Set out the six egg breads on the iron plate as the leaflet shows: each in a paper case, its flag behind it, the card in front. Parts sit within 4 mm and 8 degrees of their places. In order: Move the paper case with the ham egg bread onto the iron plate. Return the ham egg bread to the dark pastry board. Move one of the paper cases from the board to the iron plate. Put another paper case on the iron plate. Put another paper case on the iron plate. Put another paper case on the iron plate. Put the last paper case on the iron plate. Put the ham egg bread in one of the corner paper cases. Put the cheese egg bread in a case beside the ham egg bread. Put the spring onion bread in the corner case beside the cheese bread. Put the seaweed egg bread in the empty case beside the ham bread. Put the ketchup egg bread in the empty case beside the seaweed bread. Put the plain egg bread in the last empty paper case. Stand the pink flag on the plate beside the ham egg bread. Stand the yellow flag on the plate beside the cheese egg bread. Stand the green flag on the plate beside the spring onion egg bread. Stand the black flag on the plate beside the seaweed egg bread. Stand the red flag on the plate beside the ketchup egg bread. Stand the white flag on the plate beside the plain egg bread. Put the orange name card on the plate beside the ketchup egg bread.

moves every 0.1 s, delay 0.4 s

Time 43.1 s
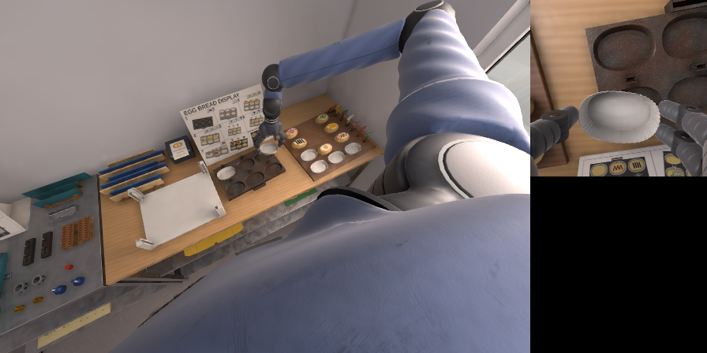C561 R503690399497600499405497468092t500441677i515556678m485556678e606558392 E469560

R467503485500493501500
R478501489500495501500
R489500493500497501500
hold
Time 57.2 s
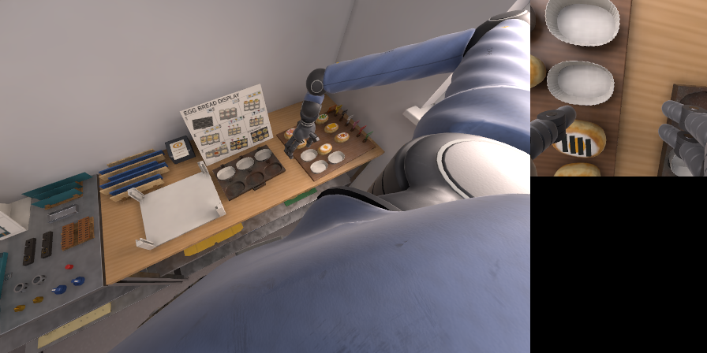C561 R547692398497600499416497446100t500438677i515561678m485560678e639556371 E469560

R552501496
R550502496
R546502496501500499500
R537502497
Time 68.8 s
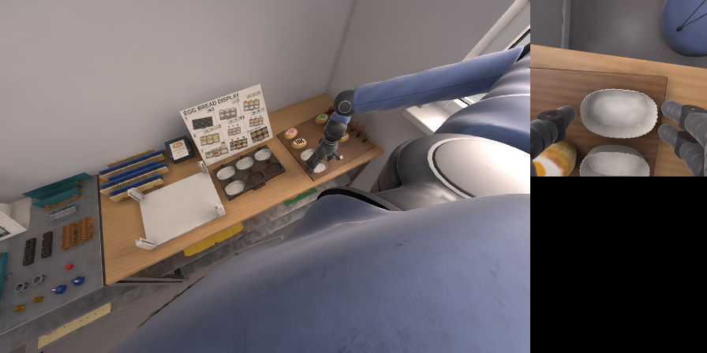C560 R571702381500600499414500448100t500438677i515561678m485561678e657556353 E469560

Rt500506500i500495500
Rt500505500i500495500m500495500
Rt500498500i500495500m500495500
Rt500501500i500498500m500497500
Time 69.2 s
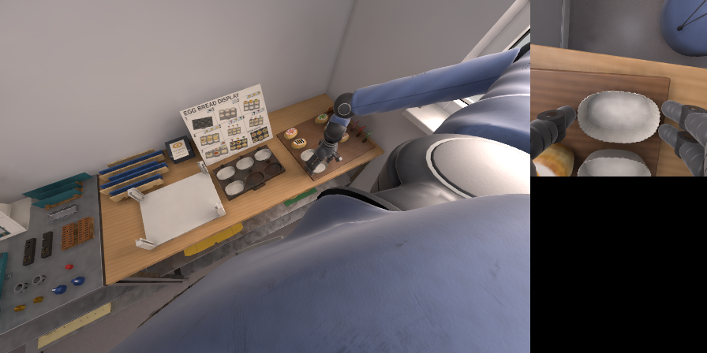C560 R571704381500600500414500448100t500438677i515561678m485561678e657556353 E469560

Ri500499500m500498500
Rt500504500i500499500m500498500
Rt500504500i500498500
Rt500504500
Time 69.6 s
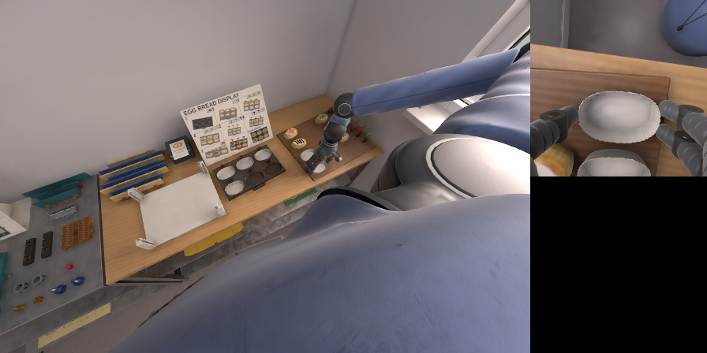C560 R571704381500600500414500448093t500440677i515556678m485556678e657556353 E469560

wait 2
R496489498
R491481497
R482483496
R472489494e486499518
R460491492
R451491491500500501500
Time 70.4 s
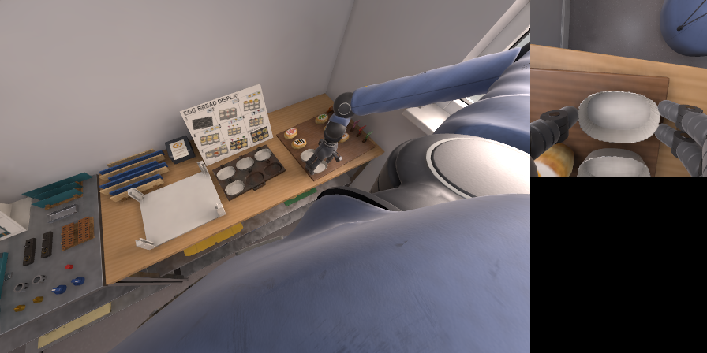C560 R571702381500600500414500448092t500441676i515556678m485556678e657556353 E469560

R447495489499499501500
R446497488
R446498488499500501500e456507535
R445498488e454506534
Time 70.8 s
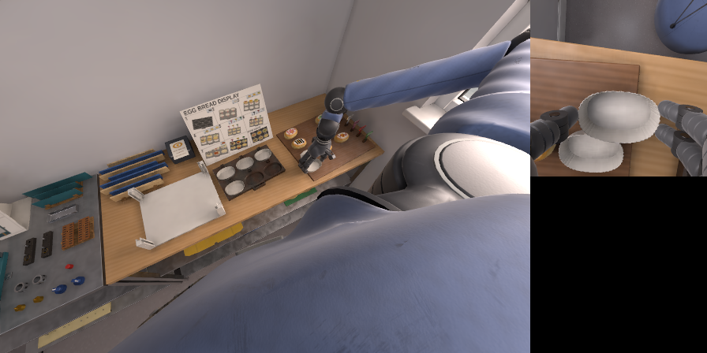C560 R559697379500600500414500448092t500441676i515556678m485556678e650556360 E469560

R446497489e455507531
R446497489499500501500e453508528
R446498489e453507526
R445498488500500502500e449507523
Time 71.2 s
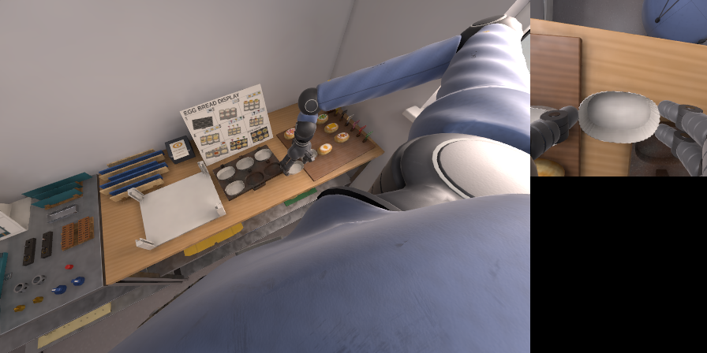C560 R535696374499600499415498448092t500441676i515556678m485556678e632559376 E469560

R448498489e452506520
R451498490499499501500
R461498491
R473498493500500501500
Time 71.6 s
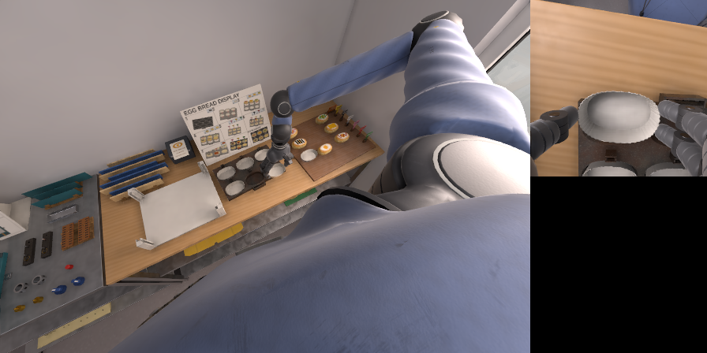C561 R512695369498600498415497448092t500441676i515556678m485556678e609563390 E469560

R487499496
hold
hold
hold
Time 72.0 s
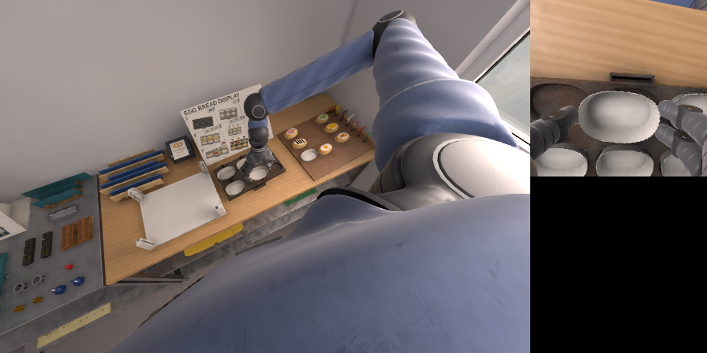C561 R491695365497600497415495448092t500441676i515556678m485556678e588565398 E469560

R499506499
R499513499
R500515499
R500513499e501506499
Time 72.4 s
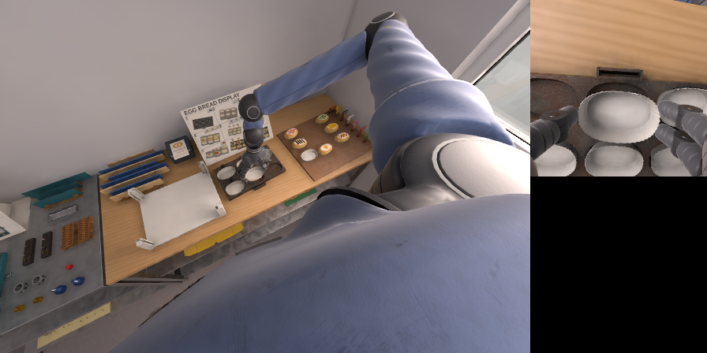C561 R488695365496600497415495448092t500441676i515556678m485556678e585566399 E469560

R500511498
R500508498t500503500
R500504498t500501500i500499500m500499500
Rt500499500i500501500m500501500
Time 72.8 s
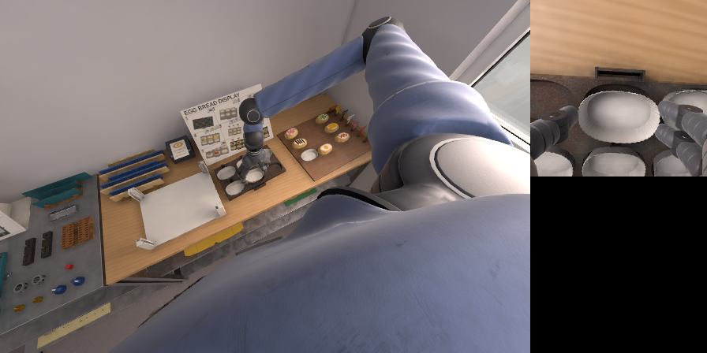C561 R488700365496600497415495448092t500441676i515556678m485556678e585569398 E469560

Rt500498500i500502500m500502500
Rt500497500i500504500m500503500
Ri500503500m500503500
Rt500499500m500503500
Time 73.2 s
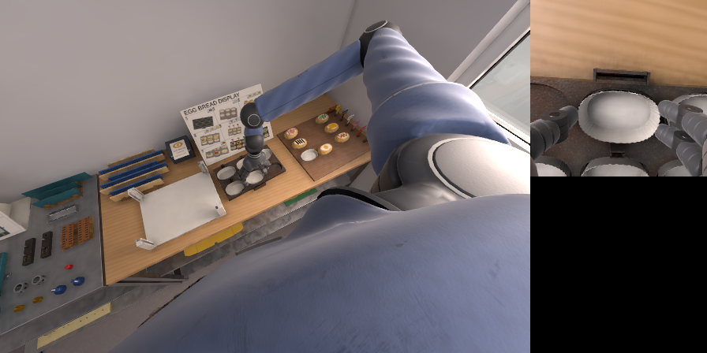C561 R488704364496600497415495448092t500441676i515556678m485556678e584571398 E469560

hold
Ri500501500
hold
hold
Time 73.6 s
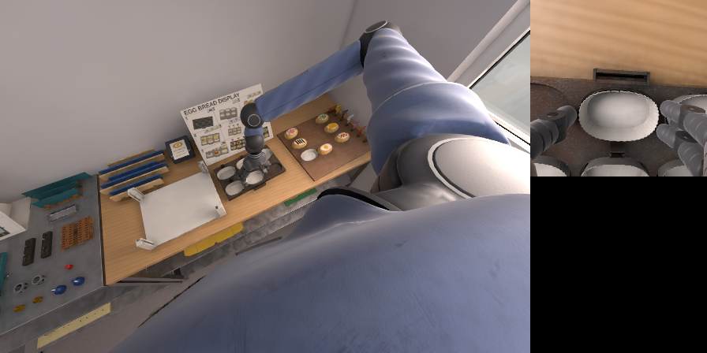C561 R488704365496600497415495448098t500438676i515559678m485559678e584571398 E469560

hold
R500490499
R501483500t500505500i500496500m500495500
R505485501t500512500i500488500m500488500
R512491503t500512500i500488500m500488500
R521494509i500488500m500488500
R530496513500500499500t500510500i500488500m500488500e533489491
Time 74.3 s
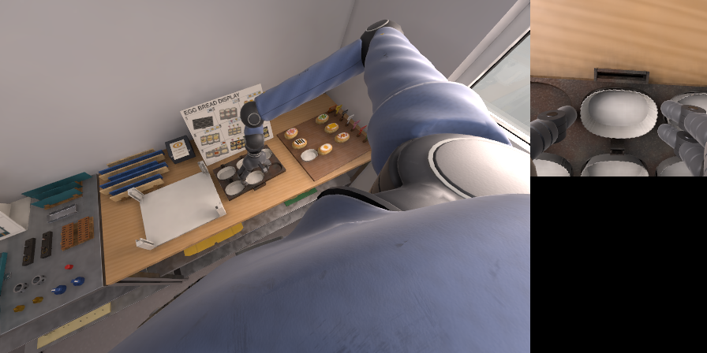C561 R488701365495600497415495448099t500438676i515560678m485560678e585570398 E469560

R538496517501500499500t500511500i500488500m500488500
R543495519501500499500t500511500i500488500m500488500
R545495519t500512500i500488500m500488500
R545495520501500499500t500512500i500488500m500488500e543489479
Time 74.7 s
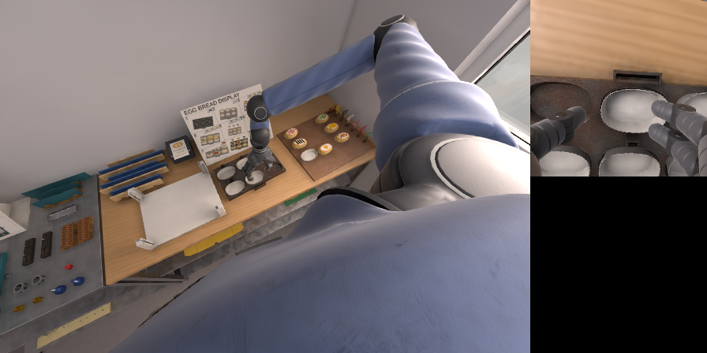C560 R495698368496600497415495448073t500451676i515547678m485546678e592567397 E469560

R544496520t500512500i500488500m500488500
R543496520501501499500t500512500i500488500m500488500
R544497519500501498500t500502500i500499500m500499500
R544497519t500506498i500495498m500495498
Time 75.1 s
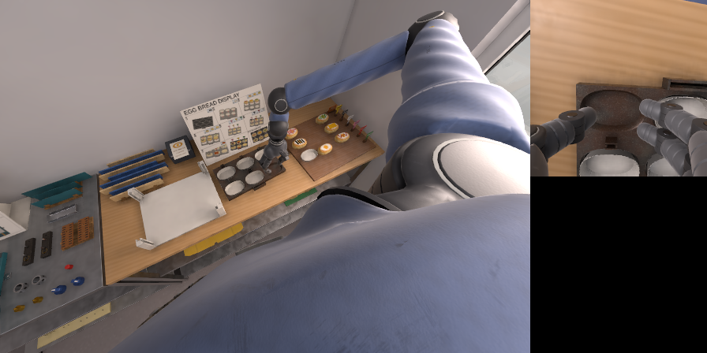C561 R514697377497600498415496448045t500465677i515532678m485532678e610563389 E469560

R544497520501500499500t500503500i500496500m500497500e533491476
R544497520
R542496519501500499500t500503501m500497501
R540498517t500504499i500497499m500497499
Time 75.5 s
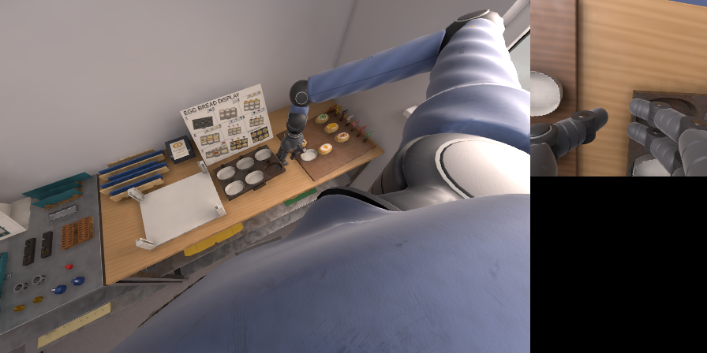C560 R533696387498600498415498448025t500475676i515522678m485522678e628559380 E469560

R530498513501500499500t500511496i500491497m500491497
R520498509t500501500i500499500m500499500
R509498504i500502501m500502501
R502498500
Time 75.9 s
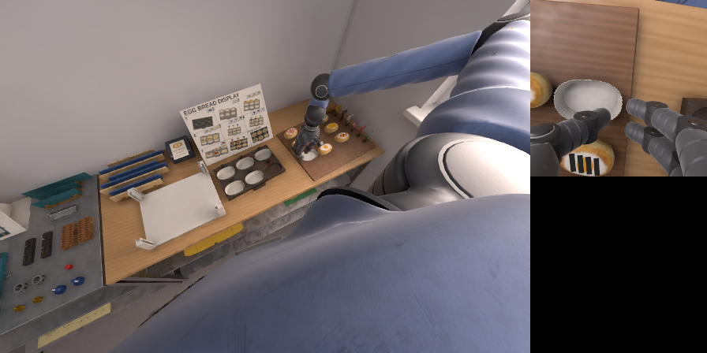C560 R552695396499600499415499448016t500480676i515518678m485518678e642556369 E469560

hold
hold
R500509498
R500518498500499499500
